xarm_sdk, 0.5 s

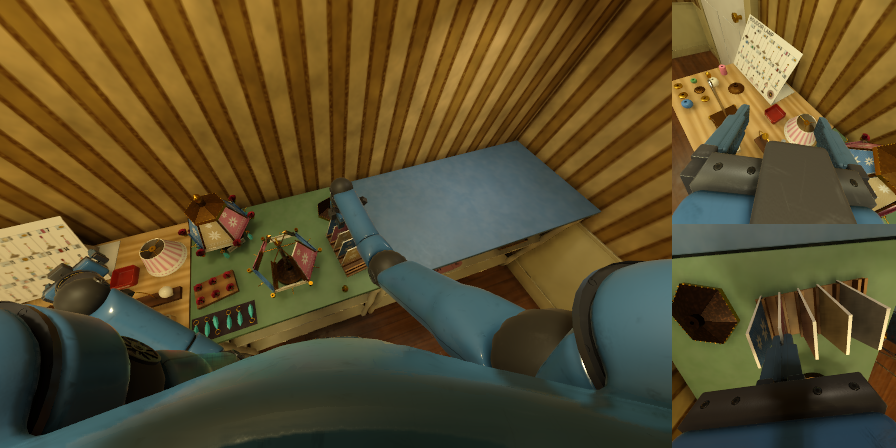R 599 -55 142, 0 0 -100, -93 -36 0, 3. L 349 648 387, 47 76 -46, 85 -52 1, 94. Base. Camera 100 -4 934, 54 -3 -84, -6 -100 0
right.set_servo_cartesian([598.9, -54.6, 142.4, 179.8, -0.2, -68.7])
right.set_gripper_position(26)
left.set_servo_cartesian([348.9, 648.0, 386.6, 178.7, -62.9, 59.6])
left.set_gripper_position(850)
base.move(0.0, 0.0, 0.0)

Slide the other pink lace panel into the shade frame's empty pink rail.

right.set_servo_cartesian([599.8, -54.9, 157.1, 179.9, -0.2, -68.7])
right.set_gripper_position(0)
base.move(-0.1, 0.1, 0.0)
